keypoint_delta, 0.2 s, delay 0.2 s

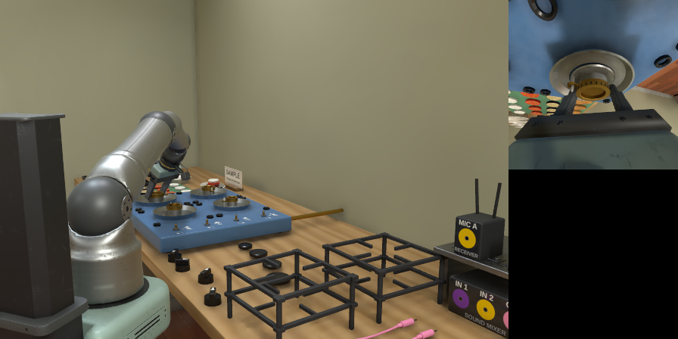R -351 370 1655, -45 85 29, -54 0 -84, 61. Base. Camera 1307, 0 17 99, 100 1 0

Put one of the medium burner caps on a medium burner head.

R500488500506500509494500491 B500500500
